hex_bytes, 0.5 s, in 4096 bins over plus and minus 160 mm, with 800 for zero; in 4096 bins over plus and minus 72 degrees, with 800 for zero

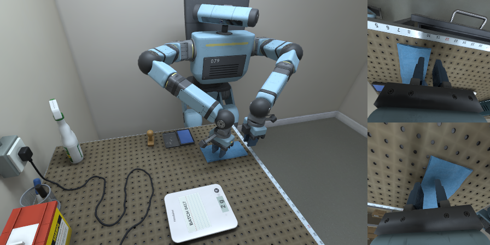R 167 608 615, 0 100 0, -70 0 71, 28. L 303 569 641, 0 100 0, 25 0 -97, 22. Camera 651, 1 59 81, 100 -2 0

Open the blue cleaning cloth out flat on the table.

98A81E8178027FBB20C2D6E38459E5800800800C40
